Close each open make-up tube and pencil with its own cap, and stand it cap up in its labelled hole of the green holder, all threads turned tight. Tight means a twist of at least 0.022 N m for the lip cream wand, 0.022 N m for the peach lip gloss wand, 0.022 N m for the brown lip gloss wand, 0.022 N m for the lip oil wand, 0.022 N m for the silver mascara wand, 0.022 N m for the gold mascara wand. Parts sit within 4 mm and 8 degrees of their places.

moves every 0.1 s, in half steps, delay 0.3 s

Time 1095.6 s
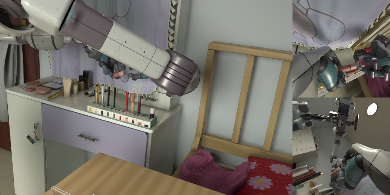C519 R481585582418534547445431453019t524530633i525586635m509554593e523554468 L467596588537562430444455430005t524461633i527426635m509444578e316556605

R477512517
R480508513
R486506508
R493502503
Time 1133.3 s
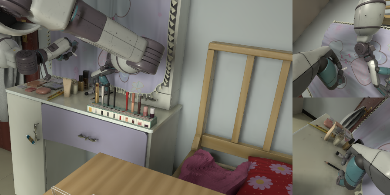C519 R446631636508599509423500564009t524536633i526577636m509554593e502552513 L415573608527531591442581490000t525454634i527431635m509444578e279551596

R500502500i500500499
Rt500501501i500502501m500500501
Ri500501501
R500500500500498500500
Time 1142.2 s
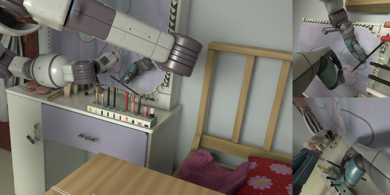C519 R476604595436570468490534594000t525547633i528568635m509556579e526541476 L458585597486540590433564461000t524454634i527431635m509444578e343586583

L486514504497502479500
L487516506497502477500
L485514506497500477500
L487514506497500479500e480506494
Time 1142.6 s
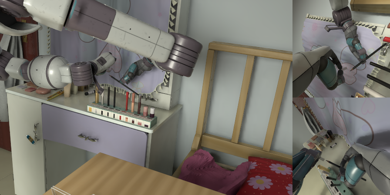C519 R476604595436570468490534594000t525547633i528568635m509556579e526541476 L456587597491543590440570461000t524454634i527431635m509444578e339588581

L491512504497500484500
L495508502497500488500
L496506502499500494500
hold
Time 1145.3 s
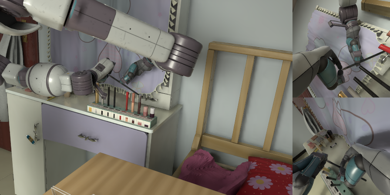C519 R476604595436570468490534594000t525547633i528568635m509556579e526541476 L459595598502547588455579459000t524454634i527431635m509444578e336592577

Lt500501500i500499500
Lt500501500
Lt500501500i500498499
Lt500502500i500498500
Lt500505500i499495500m500500501
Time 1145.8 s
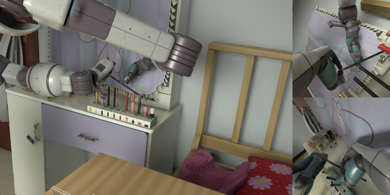C519 R476604595436570468490534594000t525547633i527568635m509556579e526541476 L459595598502547588455579459000t524455634i527431636m509444578e337592577

L499500498t500508500i499492500m500501506
L499496494t501510501i499490500m500502509e503498503
L499492487499500498500t500506500m500502509e503498503
L496488482498502495500m500500508
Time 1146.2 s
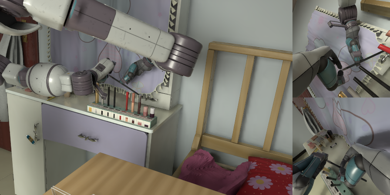C519 R476604595436570468490534594000t525547633i527568635m509556579e526541476 L459595598502547588455579459000t524457634i527428636m509444579e337592577

R500500500 L491486480493506490500
R494500501501502502500 L480484489485514480500m500499504
R487498501502502504500 L472480501477522469500e425490514
R476496504503502507500 L464482512468528457500e397482519
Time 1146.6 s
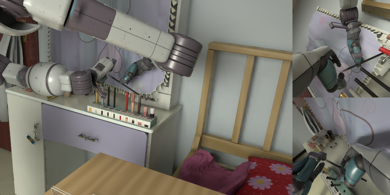C519 R476604595436570468490534594000t525547633i527568635m509556579e526541476 L459594597503547588455579459012t524465634i526419636m509447588e337592577

R466492508507502510500 L461482515461532452500e382476520
R458492510508504514500 L461484515455534452500e374470517
R458488508509504516500 L463484516453534453500e376462516
R458488508506504515500 L466486517449532455500e381454513
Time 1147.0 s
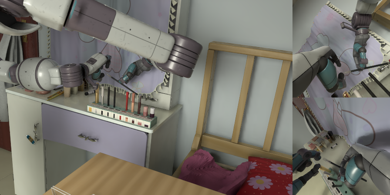C519 R474604595435569469490533594000t525547633i527568635m509556579e526542475 L456590594520555581464581454013t524465634i526418636m509446593e324591579

R461492506506504513500 L470490520448532457500e385448512
R471492509505504511500 L471492524445534461500e393442510
R480498504503502507500 L471498524444534463500e400440507
L476500524445532470500
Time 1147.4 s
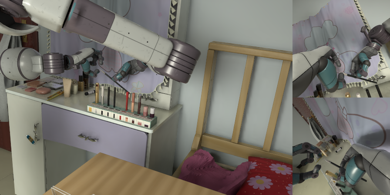C519 R465602597427564474490527596000t525547633i527568635m509556579e525546474 L449588596559564548478571433013t524465634i526418636m509446593e300584582

R498496501 L479498522452530475500
L486500517463522481500
L492502512475514489500
L498502505487508495500
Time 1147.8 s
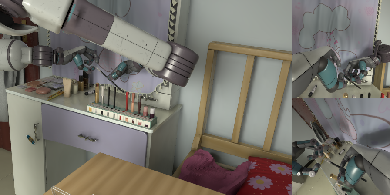C519 R460600598424561477490524597000t525547633i527568635m509556579e524548474 L445586599582557509476547415013t524465634i526418636m509446593e280572583

L500500504
hold
hold
hold
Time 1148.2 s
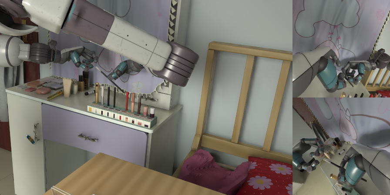C519 R460600598424561477490524597000t525547633i527568635m509556579e524548474 L443585600586549489470532410013t524465634i526418636m509446593e274567584

L498502501
L499506503499502498500
L503510503
L510514502498502496500
L521518497
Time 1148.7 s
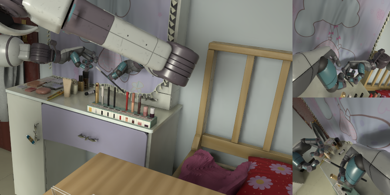C519 R460600598424561477490524597000t525547633i527568635m509556579e524548474 L443586600586549488469532410013t524465634i526418636m509446593e274567583

L529524496e526520499
L532526494e534522502
L533526496e532524499
L532528494
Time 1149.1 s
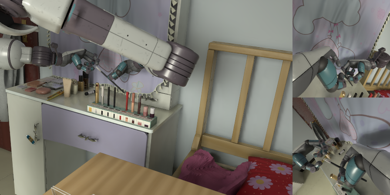C519 R460600598424561477490524597000t525547633i527568635m509556579e524548474 L445588601587547487469532411013t524465634i526418636m509446593e275570582

L531522495
L522518495
L513512499
L506506499
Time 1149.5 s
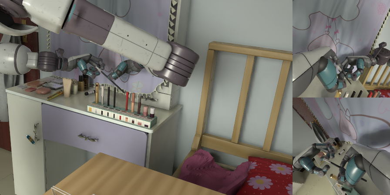C519 R460600598424561477490524597000t525547633i527568635m509556579e524548474 L452594600587547487469532411013t524465634i526418636m509446593e282575582

hold
hold
hold
Lt500497500i500504500
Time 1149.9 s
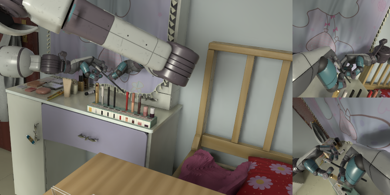C519 R460600598424561477490524597000t525547633i527568635m509556579e524548474 L455596599587547487469532411013t524465634i526418636m509446593e285578581

Lt500495500i500505500
Li500505500
Li501505500
Li501505500
Li501505500
Lt500497500i500505500
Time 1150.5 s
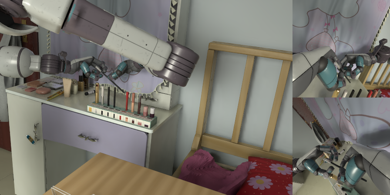C519 R460600598424561477490524597000t525547633i527568635m509556579e524548474 L455596599587547487469532411007t524461634i526422636m509446593e286578581

Lt500496500i500505500
Lt500495500i500505500
Lt501495500i501505500
Lt500495499i500500499
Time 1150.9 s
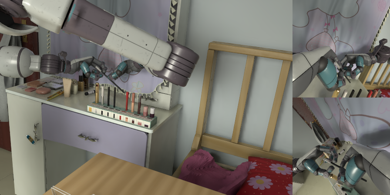C519 R460600598424561477490524597000t525547633i527568635m509556579e524548474 L455596599587547487469532411003t524460634i527428636m509446593e286578581

Lt501499498i501502498
Lt501496497i501506496m500500497
Lt501494496i502510495m500501496
Lt501492496
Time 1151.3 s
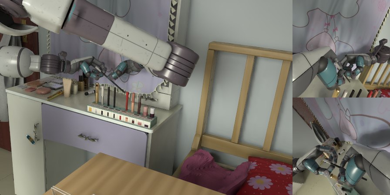C519 R460600598424561477490524597000t524547633i527568635m509556579e524548473 L455596599587547487469532411000t524456634i527432636m509446593e285578581

Lm500500496
Lt501492496i501508496m500500496
Lm500500496
Lm500500496
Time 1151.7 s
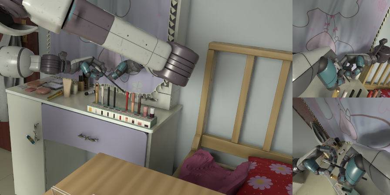C519 R460600598424561477490524597000t524546633i527568635m509556579e524548474 L455596599587547487469532410000t524455633i528433635m509446589e286578581

Rt500505498i501493496
R500500500500502500500t500502499i500498498 Lm500500496
Rt500499500i500501500
Lm500499497
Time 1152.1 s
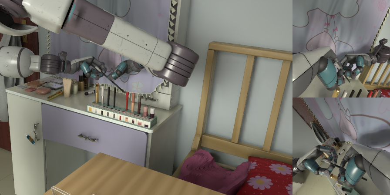C519 R460600598424561477490524597000t524547633i527568635m509556579e524548473 L455596599587547487469532410000t524455633i528433635m509446585e286578581

Rt500499500i500501500
Rt500498500i500502500
Rt500496500i499504500 Lm500499499
Rt500493500i499508500m500499505
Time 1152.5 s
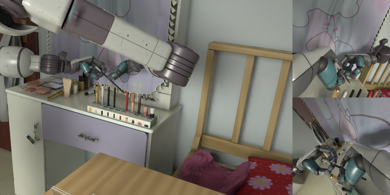C519 R460600598424561478491524597000t524546634i527568635m509556579e524548473 L455596599587547487469532410000t524455633i528433635m509446581e286578581

Rt500494500i499508500m500500507
R505496502m500500507
R510492502m500500507
R517486503m500499506
